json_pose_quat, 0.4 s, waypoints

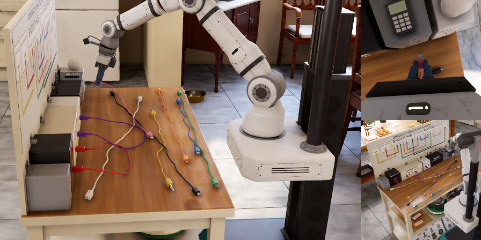R 652 -341 836, 28 -5 -96, -17 -99 0, 14. Base. Camera 555 1654 1471, -11 -92 -37, -99 11 3
{"arm": {"position": [0.652, -0.341, 0.836], "rotation": [0.011, 0.986, -0.084, 0.140], "gripper": 0.014}, "base": [0.000, 0.000, 0.000]}

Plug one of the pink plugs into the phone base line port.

{"arm": {"position": [0.667, -0.351, 0.813], "rotation": [0.001, 0.990, 0.008, 0.143], "gripper": 0.000}}
